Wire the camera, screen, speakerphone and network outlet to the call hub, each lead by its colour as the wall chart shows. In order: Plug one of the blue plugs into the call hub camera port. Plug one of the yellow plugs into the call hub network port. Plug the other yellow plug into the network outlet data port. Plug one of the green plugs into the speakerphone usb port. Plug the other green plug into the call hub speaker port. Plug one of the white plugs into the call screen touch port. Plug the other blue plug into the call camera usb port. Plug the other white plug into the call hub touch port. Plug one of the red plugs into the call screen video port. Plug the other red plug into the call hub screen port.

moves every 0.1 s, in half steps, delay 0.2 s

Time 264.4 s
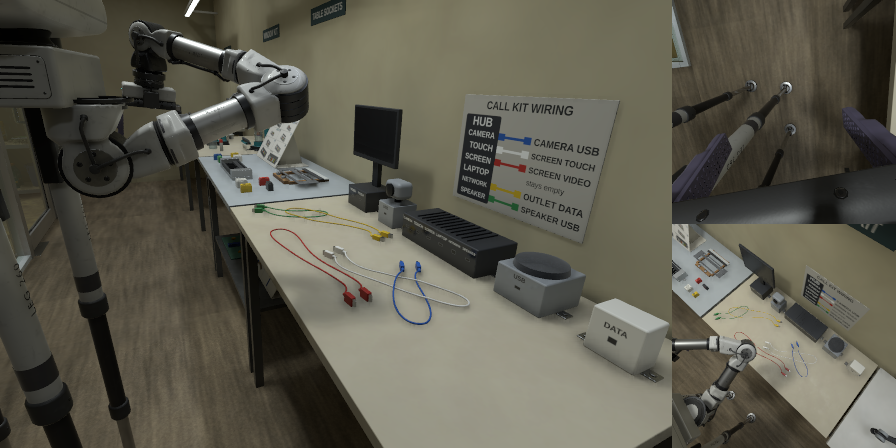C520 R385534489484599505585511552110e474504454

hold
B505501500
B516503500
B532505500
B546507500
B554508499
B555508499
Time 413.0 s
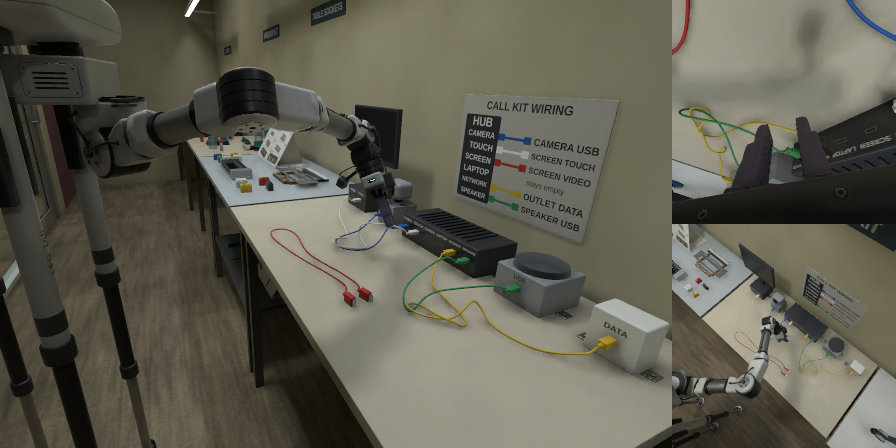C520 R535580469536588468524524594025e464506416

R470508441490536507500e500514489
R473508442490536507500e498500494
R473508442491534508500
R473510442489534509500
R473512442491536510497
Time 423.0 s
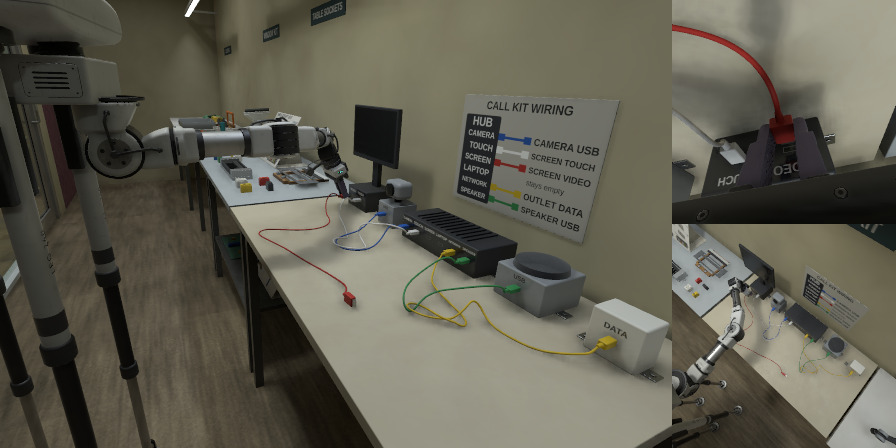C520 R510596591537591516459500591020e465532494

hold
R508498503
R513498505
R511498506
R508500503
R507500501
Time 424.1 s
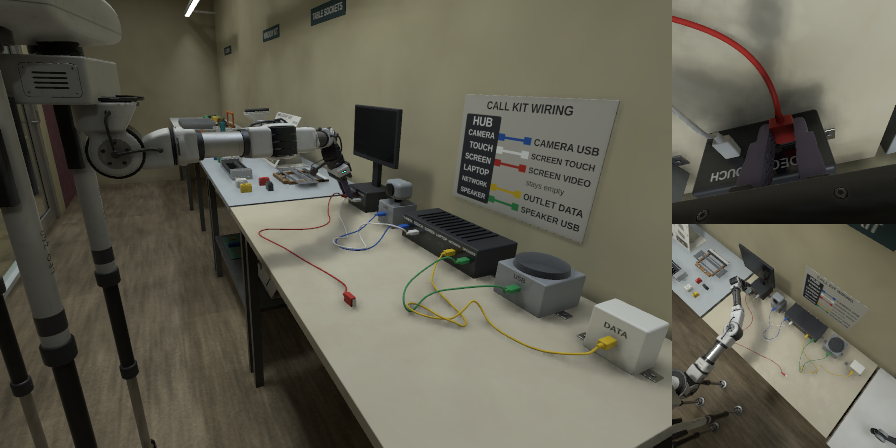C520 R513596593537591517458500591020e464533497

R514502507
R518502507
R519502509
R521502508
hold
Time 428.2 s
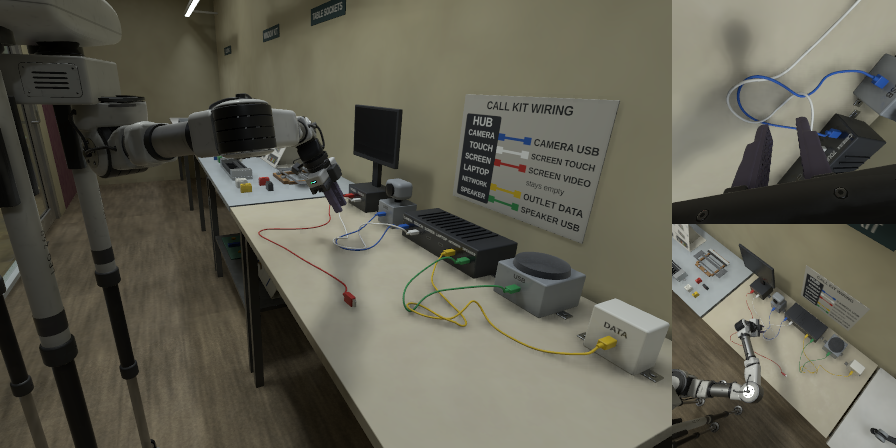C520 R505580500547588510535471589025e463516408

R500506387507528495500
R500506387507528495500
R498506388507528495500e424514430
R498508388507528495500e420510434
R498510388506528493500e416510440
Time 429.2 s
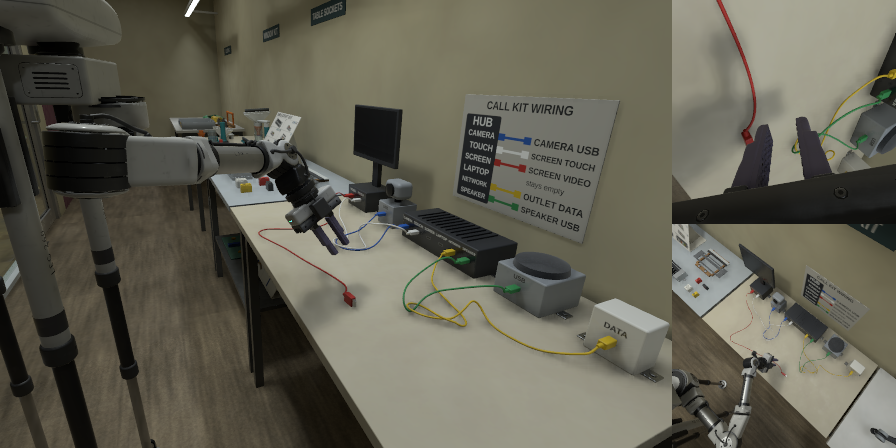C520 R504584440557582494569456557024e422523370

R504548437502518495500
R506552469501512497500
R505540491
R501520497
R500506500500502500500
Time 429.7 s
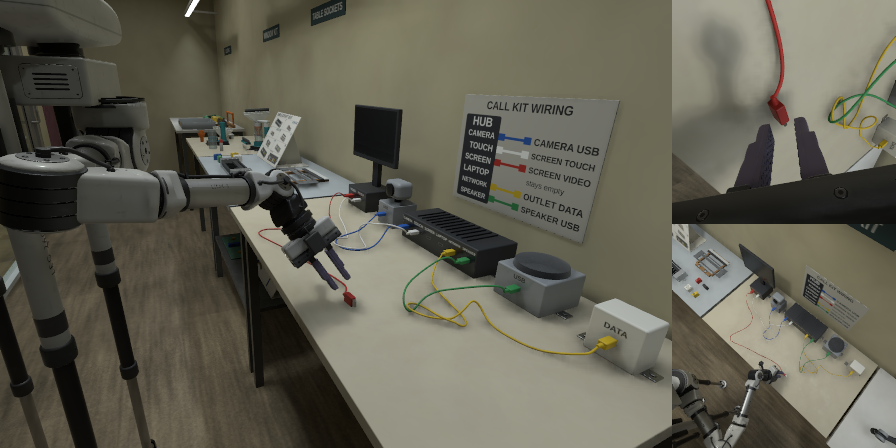C520 R505595423559579487576450543022e410532364

hold
hold
hold
R504504494499496498500
R506512489499494498500
R506516489500496500500e492500497
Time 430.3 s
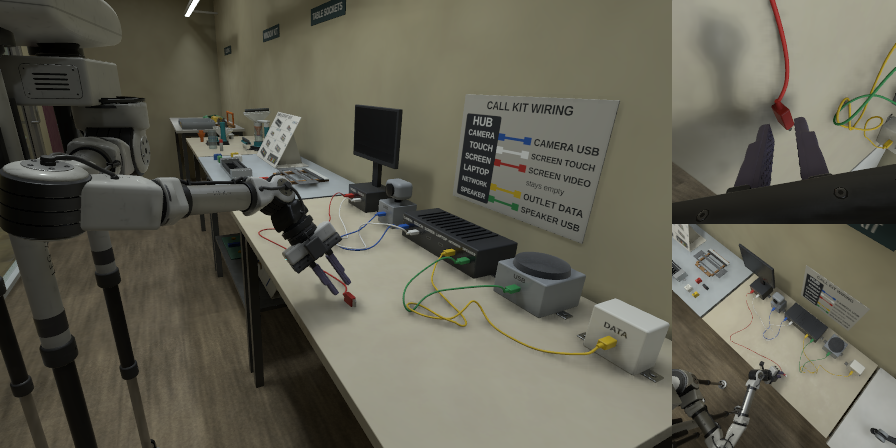C520 R505597423559579486576450542022e410534365

R504516494
R501516497500498500500
R502514499
R502508499
R504508500
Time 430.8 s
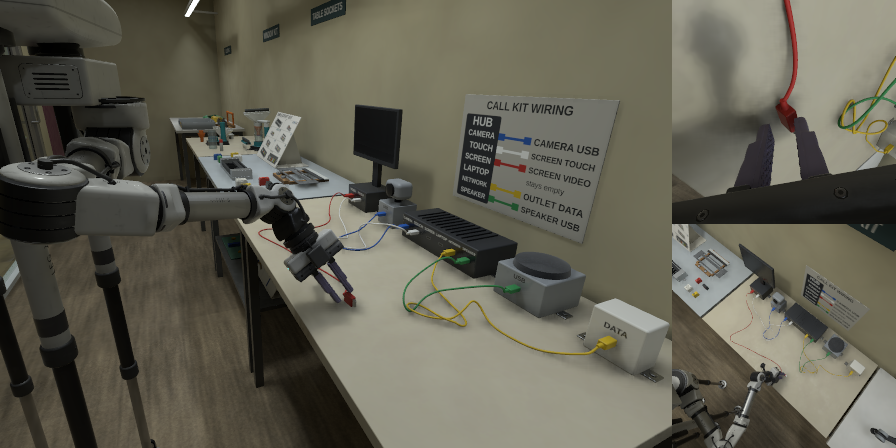C520 R506601421560579488574450545022e409536364

R509508505
R514508507
R514510507
R511510506500500504500
R506510504496502511500
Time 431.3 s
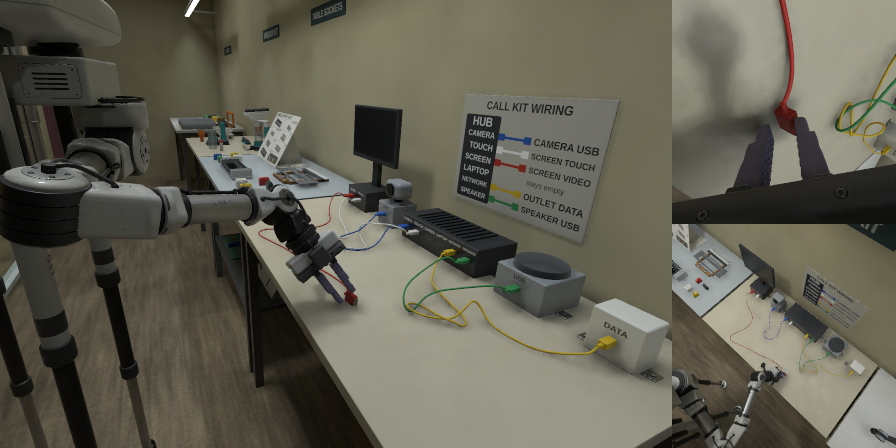C520 R508601422561578489573449545022e410537365

R503510503489502520500e548470514
R503512501484500529500
R503506503481500532500
R503506503479500533500
R503508503480500535500e572464541
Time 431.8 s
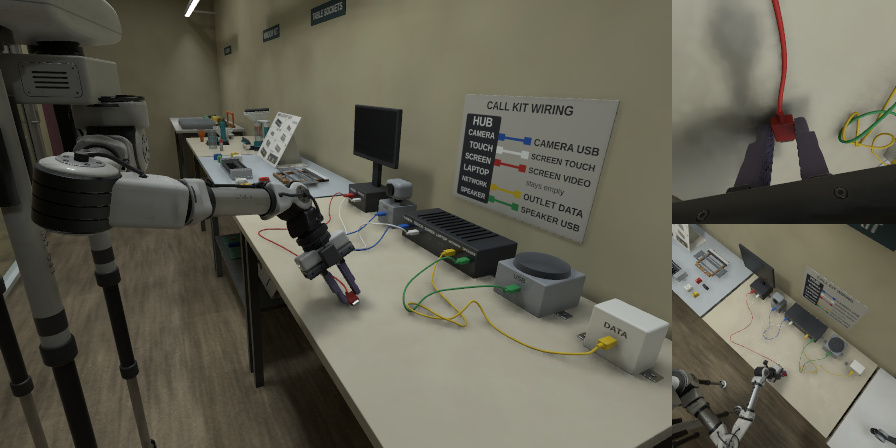C520 R510603423551584483579462548022e420532368

R503508503480500535500
R502508504481500532500
R501504502489500520500
hold
hold
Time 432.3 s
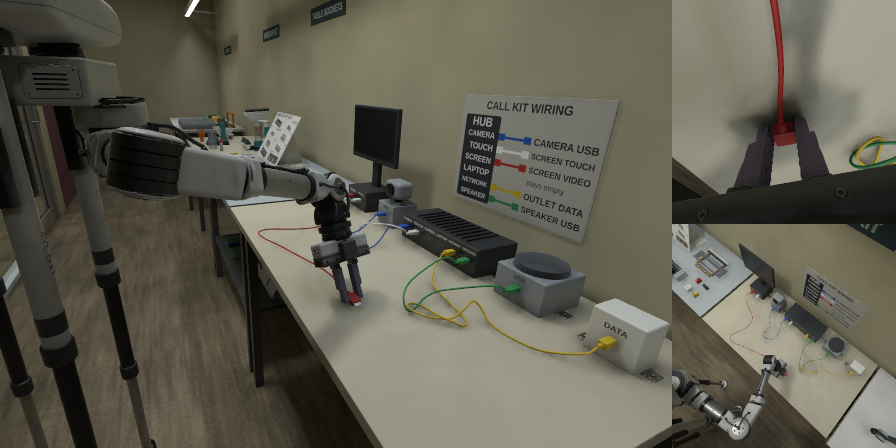C520 R510604423524591467586497551022e438525379

R500500500499500498490
R501500502499500498490
R501500502500500500478
hold
hold
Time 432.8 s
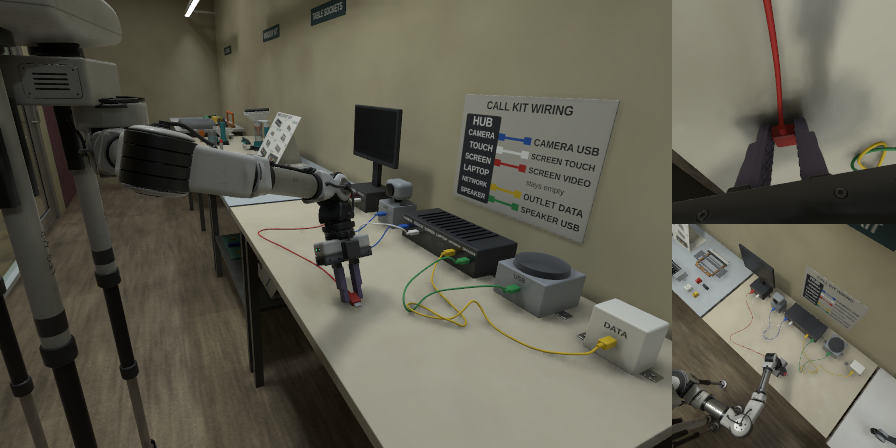C520 R510604423521591465586500551020e440525380

hold
R503466503500494500500
R509428507499488498500e491456499
R510410509497486499500e489446500
R512414512497484499500e493454505
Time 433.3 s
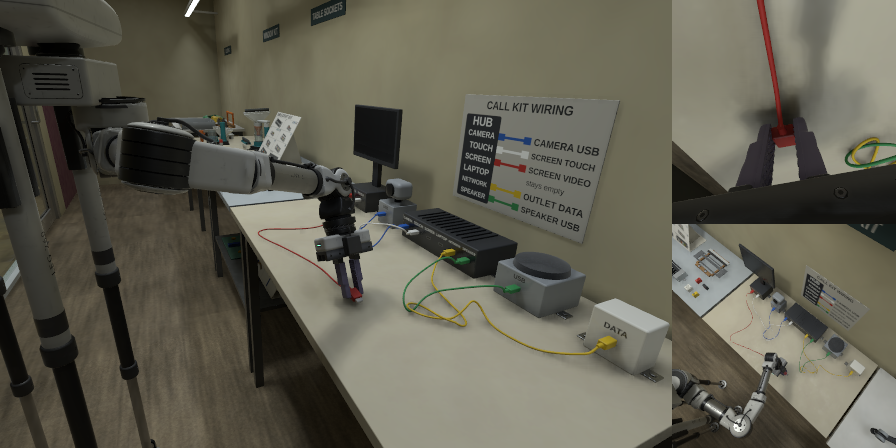C520 R511600424522591466584500554020e439524380

R525422522497480499500e500460511
R536428533497474497500e510464518
R547446543496468495500e521476524
R554464551496464495500e529488527
R558480554496462495500e532498528
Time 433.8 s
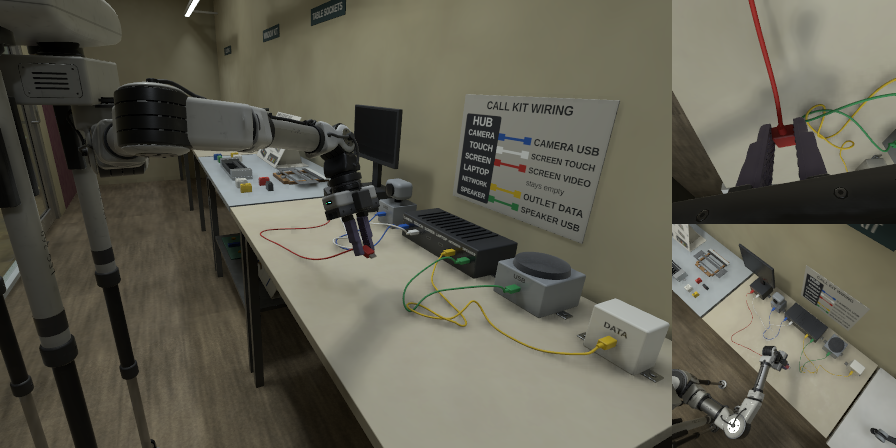C520 R517578430530590468572500569020e439511382

R559490555496462495500e532504528
R557498556498464494500e531510526
R555500557498464494500e531512526
R549502559497462493500e528512525
R544504562497462493500e525514522
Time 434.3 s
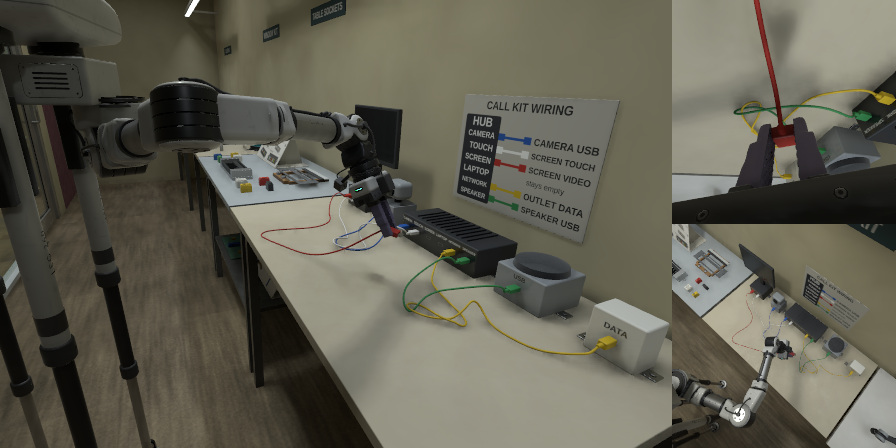C520 R533575444543587477545501589020e447511390

R538504562499464494500e522514521
R532506565499464494500e519514518
R527508567499462494500e519516518
R520508567499462494500e519518518
R517510569501464493500e519520518
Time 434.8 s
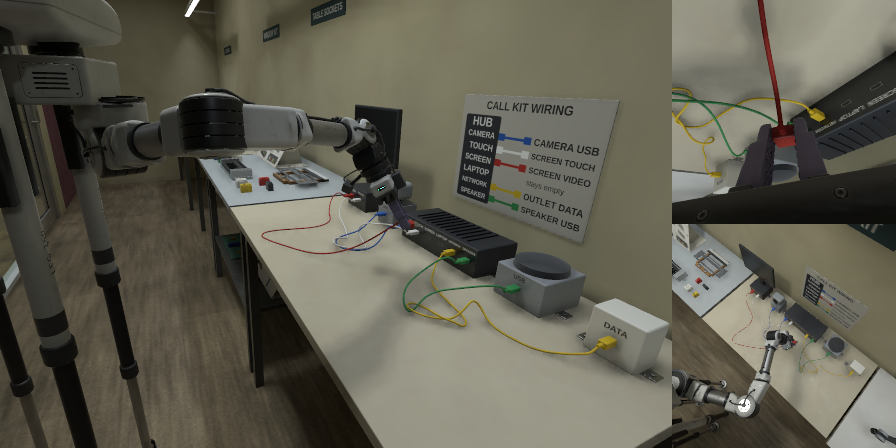C520 R543576461553584492512501599020e454514396

R517516569501464493500e515520515
R518526568501464493500
R522536562501464493500
R527554552501466493500
R531570537502472495500e517548519
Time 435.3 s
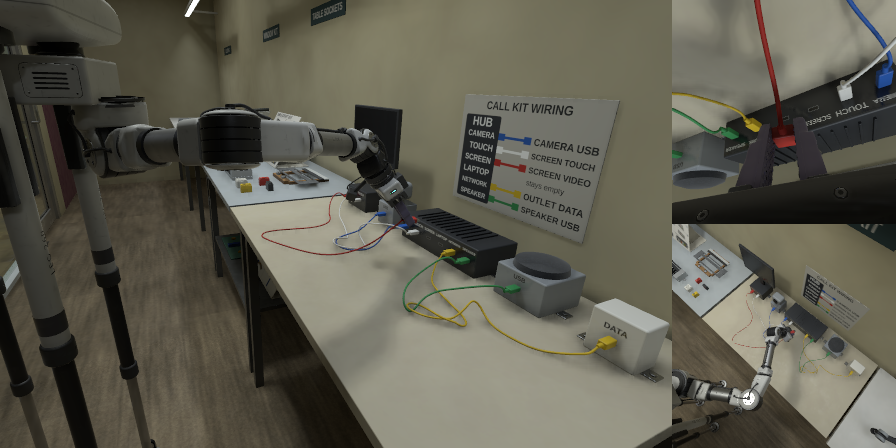C520 R548581480557581511478502598020e459520401

R530570524501480497500
R523556514501486497500
R514534507
R507516501
R503506501500498500500
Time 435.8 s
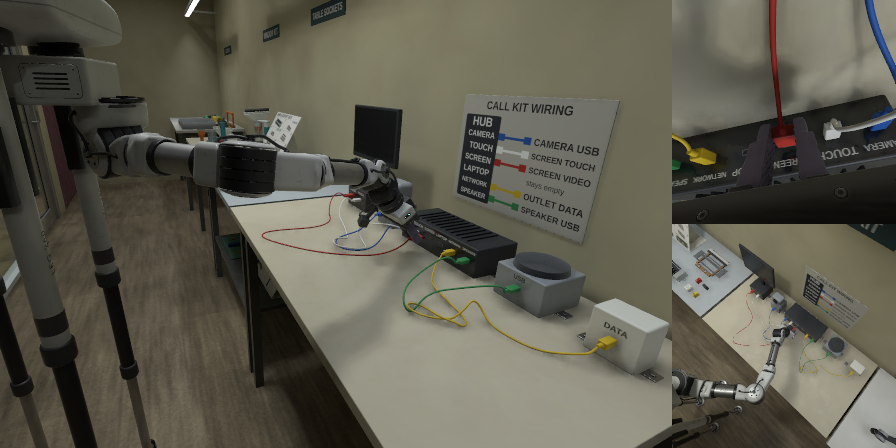C520 R555597488556579524459502591020e464532406

hold
R499500498500500500500
hold
R500500500
hold
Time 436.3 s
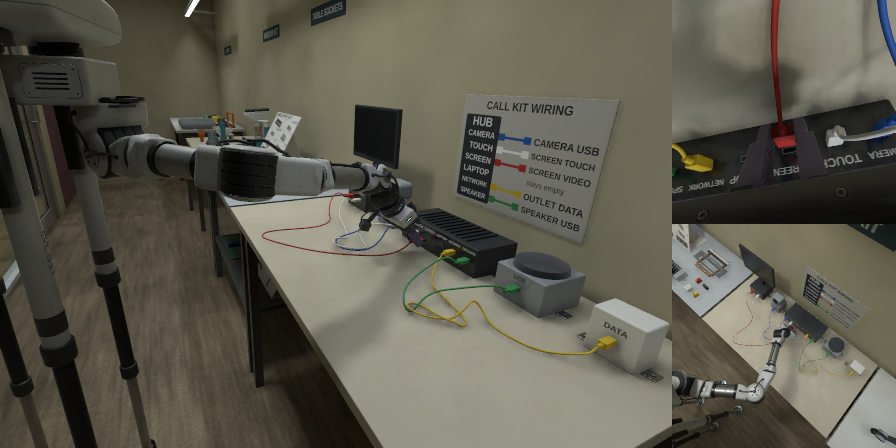C520 R556598488556579525458502591020e464534407

hold
R507496501
R512492503
R511494504
R508498503
R507500501
R505500502
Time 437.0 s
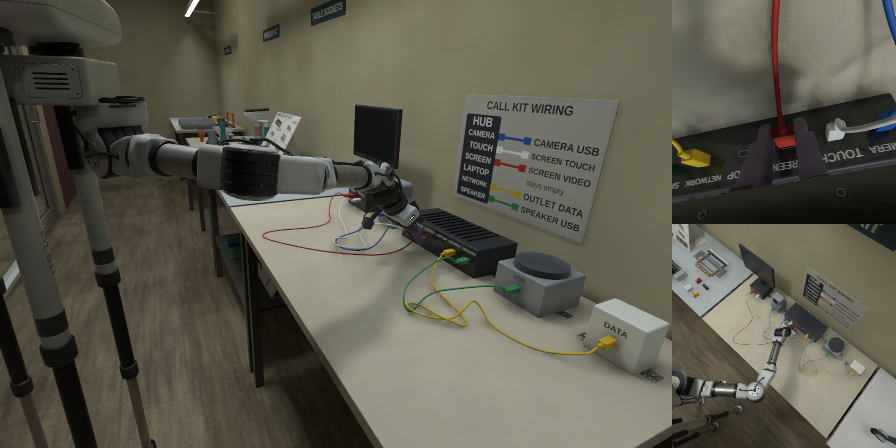C520 R558597488556579524458502591020e465534408

R505502502
R505502502
R508500503
R511500504e507492510
R513500505e505496511
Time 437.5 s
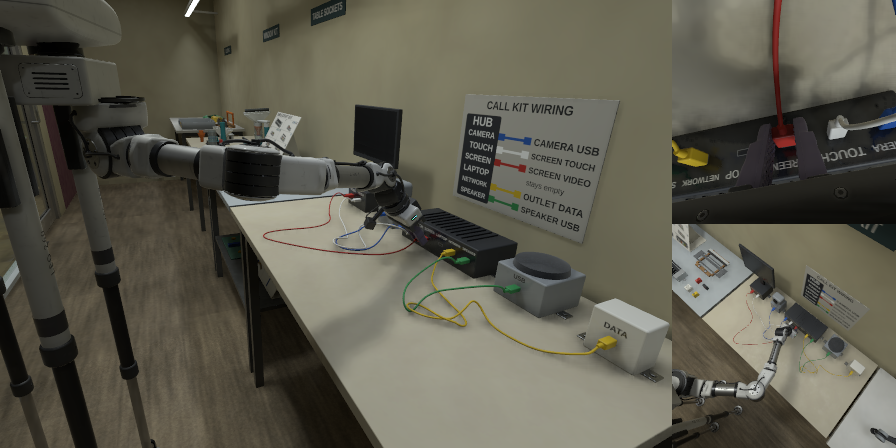C520 R559597489556579524458502591020e465534409

R516500506e507500512
R517500508
R519500509
R514500507
hold
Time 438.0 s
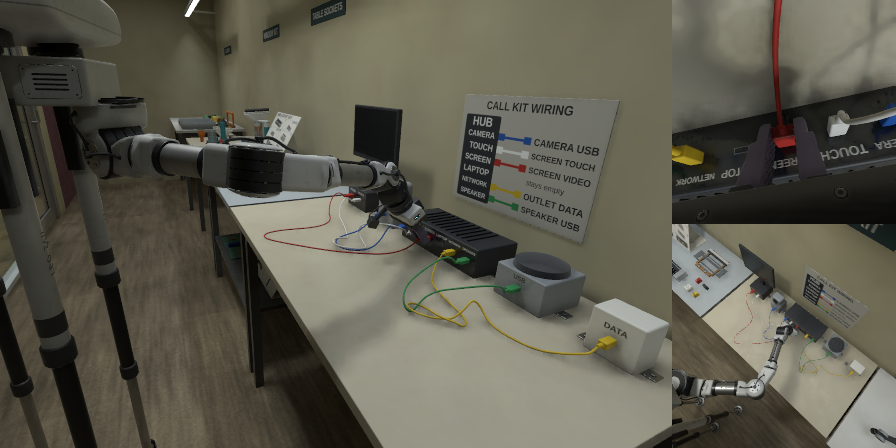C520 R561597490555580524458502591020e467534412

hold
R505500502
R498500501
R497500499
hold
hold
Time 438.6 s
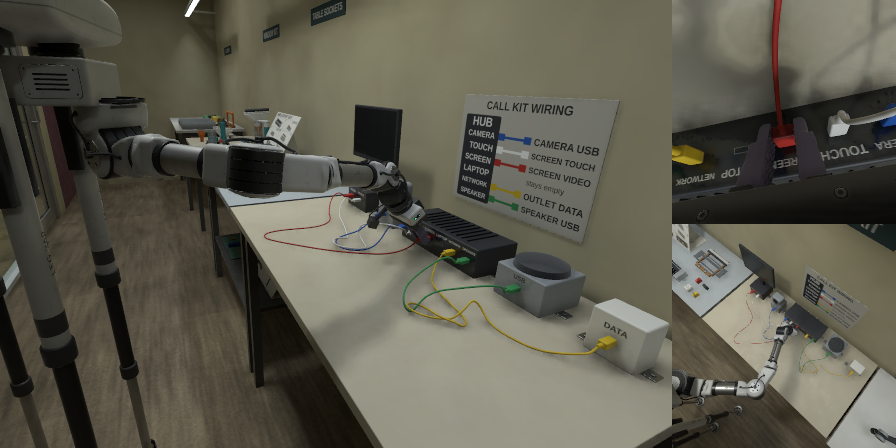C520 R561597490556579524458502591020e466534411

R498500501500500500510
R497500499500500500508
hold
hold
hold
R500500500
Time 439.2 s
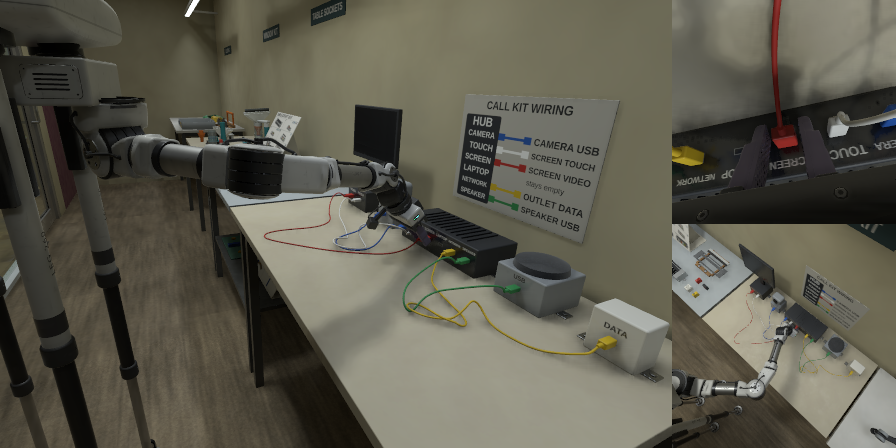C520 R561597490556579524458502591030e466534411

hold
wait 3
R487464495
R473430488500500500506e484454472
R462414483e480444467
R457422481499500503525e474446465
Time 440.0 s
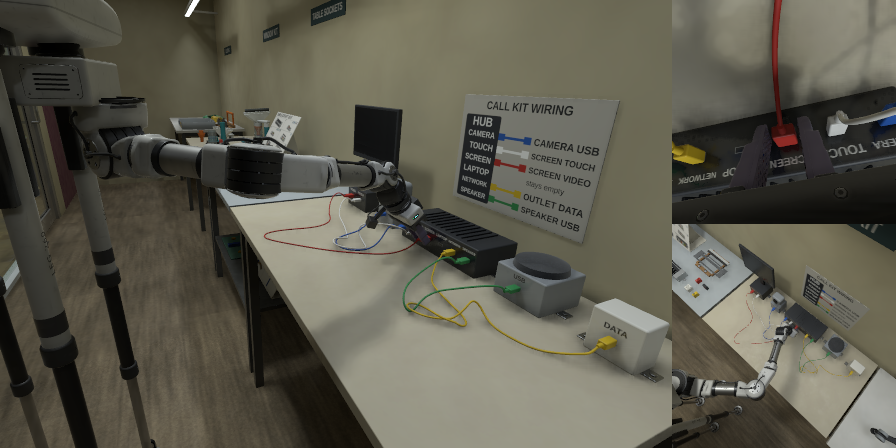C520 R560595489556579524458502591028e466532410

R447430477498500505500
R435436471497500508540
R427442466498500510530
R419448463497500512540e455456456
R414450461497500514532e449452457
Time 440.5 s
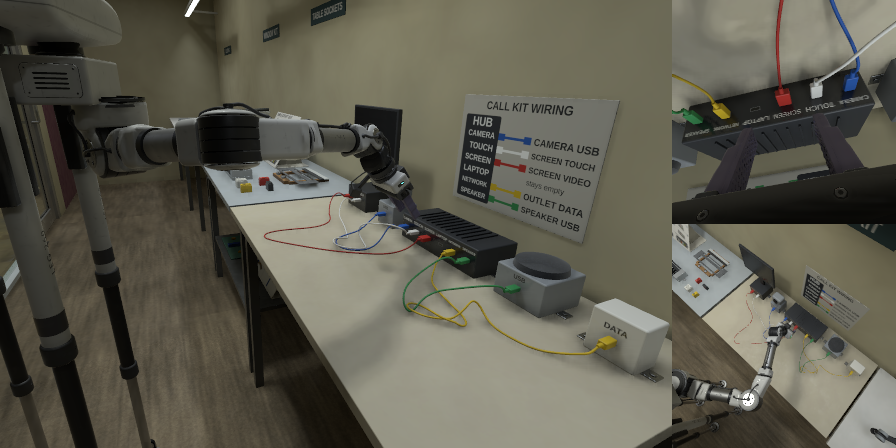C520 R547574483554581523458502591063e458519399

R416452462497498514500e448458459
R446472475498498510500
R481492491
R498502501
hold
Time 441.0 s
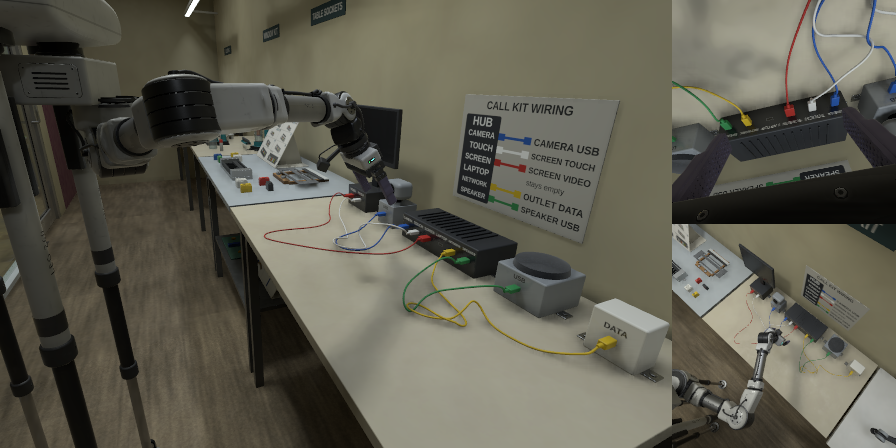C520 R527562474546586521458500591110e446509389

hold
hold
hold
hold
hold
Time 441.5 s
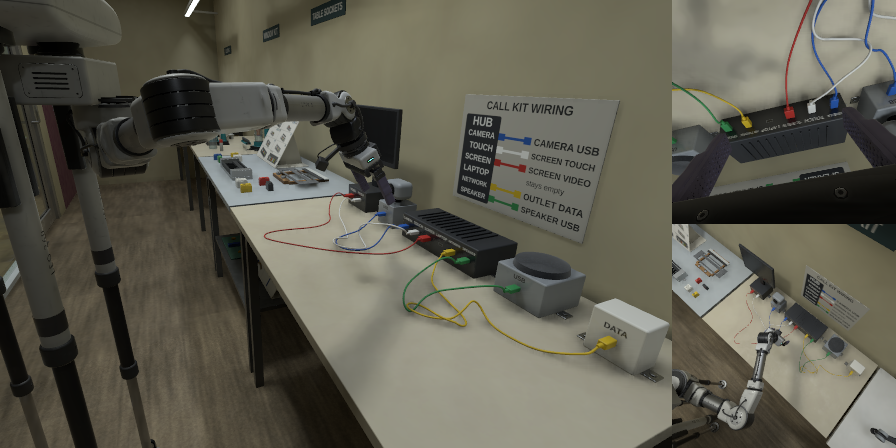C520 R527562474545587521458500591110e446509389

hold
hold
hold
hold
hold
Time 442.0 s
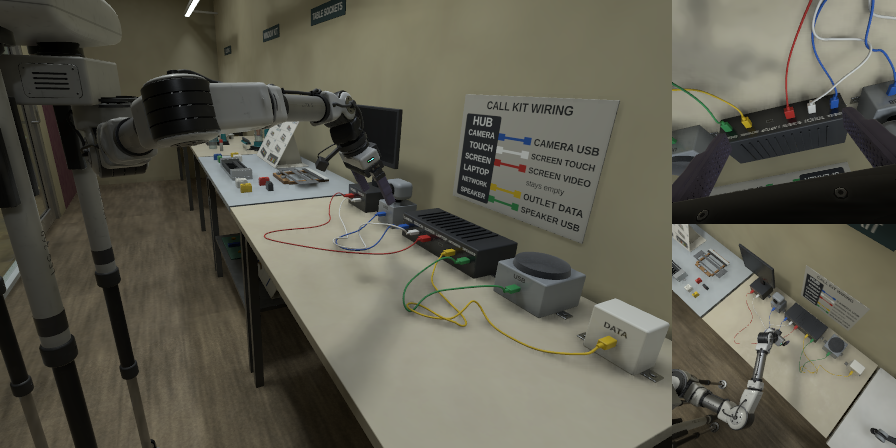C520 R527562474545587521458500591110e446509389

done
